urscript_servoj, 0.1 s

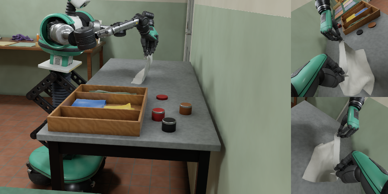R joints 95 48 -73 95 104 -70 -25, 531 -107 1028, 0 0 -100, 34 94 0, 0, tips 14 44 123, 23 54 127, 4 47 124, -13 47 122, -28 49 109. L joints 86 42 -60 94 95 -77 -21, 531 83 1030, 0 -1 -100, -34 94 -1, 0, tips 14 -37 125, 22 -51 126, 3 -50 126, -12 -47 122, -27 -49 109. Torso joints 227. Base. Camera 685 -1802 1325, -8 95 -32, 99 10 3
servoj([1.6653, 0.8382, -1.2800, 1.6510, 1.8196, -1.2291, -0.4336]) # right
rq_move(255) # right
set_thumb([0.014, 0.044, 0.123]) # right
set_index([0.023, 0.054, 0.127]) # right
set_middle([0.004, 0.047, 0.124]) # right
set_ring([-0.013, 0.047, 0.122]) # right
set_little([-0.028, 0.049, 0.109]) # right
servoj([1.4980, 0.7311, -1.0519, 1.6425, 1.6656, -1.3401, -0.3679]) # left
rq_move(255) # left
set_thumb([0.014, -0.037, 0.125]) # left
set_index([0.022, -0.051, 0.126]) # left
set_middle([0.003, -0.050, 0.126]) # left
set_ring([-0.012, -0.047, 0.122]) # left
set_little([-0.027, -0.049, 0.109]) # left
set_torso([0.227])
set_base([0.000, 0.000, 0.0000])

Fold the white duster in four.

servoj([1.6484, 0.7925, -1.2949, 1.5579, 1.8096, -1.2166, -0.4931]) # right
set_thumb([0.019, 0.073, 0.108]) # right
set_index([0.019, 0.030, 0.116]) # right
set_middle([0.005, 0.042, 0.121]) # right
servoj([1.4901, 0.6875, -1.0657, 1.5466, 1.6488, -1.3281, -0.4332]) # left
set_thumb([0.019, -0.073, 0.108]) # left
set_index([0.018, -0.029, 0.116]) # left
set_middle([0.005, -0.040, 0.120]) # left
